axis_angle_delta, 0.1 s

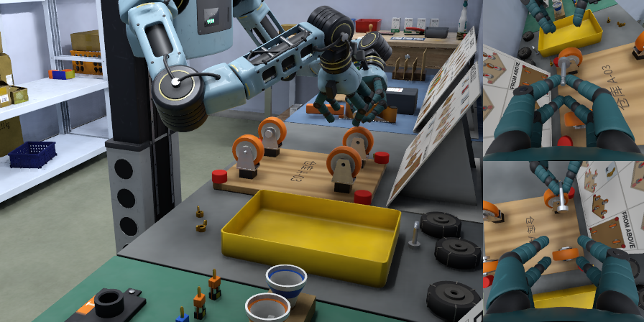R 459 -83 1036, 8 52 -85, 99 -16 -1, 40, tips 19 -28 131, 19 28 131, -19 28 131, -19 -28 131. L 479 49 1007, 6 -82 -57, -96 11 -25, 2, tips 19 9 131, 19 -10 131, -19 -5 131, -19 7 130. Base. Camera 658 -1171 1316, -35 87 -34, 93 37 -1

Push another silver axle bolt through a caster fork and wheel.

right position: 0.8 5.8 -0.2; rotation: -0.02 -0.07 1.00 8.5; gripper: 4.0; index: 0.0 0.0 0.0; middle: 0.0 0.0 0.0; ring: 0.0 0.0 0.0
left position: -1.2 1.6 -0.4; rotation: -0.31 0.89 0.34 16.3; gripper: 0.0; thumb: 0.0 -0.7 -0.3; index: 0.0 1.1 -0.5; middle: 0.0 0.9 -0.4; ring: 0.0 -0.9 -0.4
base: 0.0 0.0 0.0
